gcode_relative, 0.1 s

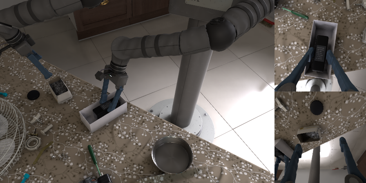R 482 -587 139, -21 22 -95, -58 -82 -6, 124. L 514 -269 66, 41 -14 -90, -48 -88 -8, 41. Camera 1029 70 871, -60 -24 -77, -37 93 0

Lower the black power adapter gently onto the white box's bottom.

T2 G91 G1 X0.3 Y0.4 Z-2.4 A0.0 B0.0 C0.0 S31.3
